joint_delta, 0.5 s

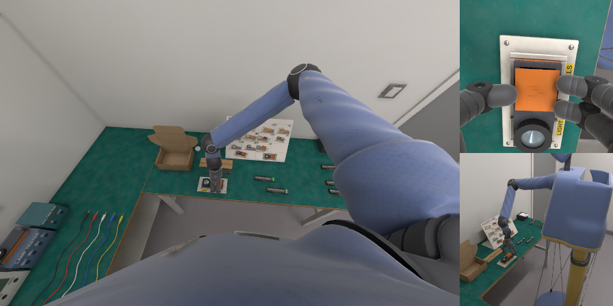R joints 81 11 -125 108 -58 -19 14, 525 33 46, 0 -1 -100, -99 17 0, 39, tips 0 -32 159, 15 30 160, -15 30 160. Torso joints 889. Base. Head -5 55. Camera 129 -10 934, 57 -5 -82, -9 -100 0

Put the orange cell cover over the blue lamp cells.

R492498500485501511495485t500503499i500498499m500498499 B500500500
